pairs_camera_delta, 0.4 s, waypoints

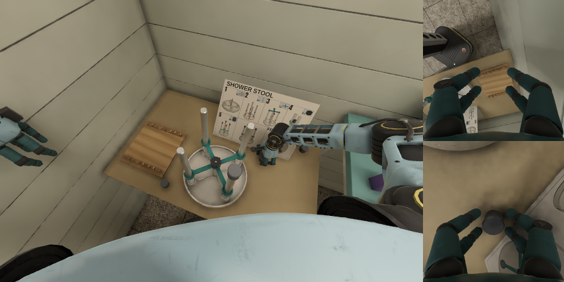R 262 85 797, 0 50 86, -15 -85 50, 40, tips 19 -28 131, 19 28 131, -19 28 131, -19 -29 131. L -452 24 413, 0 50 87, -76 -57 33, 44, tips 19 30 131, 19 -30 131, -19 -30 131, -19 31 131. Base. Camera 746, 0 -50 -87

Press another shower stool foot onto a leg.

R: position x=+0 y=+0 z=+0 rotation rx=+0.1 ry=+0.0 rz=+0.0 grip=-9 thumb thumb_x=+0 thumb_y=+5 thumb_z=+0 index index_x=+0 index_y=-4 index_z=+0 middle middle_x=+0 middle_y=-5 middle_z=+0 ring ring_x=+0 ring_y=+4 ring_z=+0 | L: position x=-1 y=+0 z=+0 rotation rx=-0.5 ry=+0.0 rz=+0.4 grip=+1 thumb thumb_x=+0 thumb_y=+0 thumb_z=+0 index index_x=+0 index_y=-1 index_z=+0 middle middle_x=+0 middle_y=-1 middle_z=+0 | base forward=+0 left=+0 turn_left=+0.1
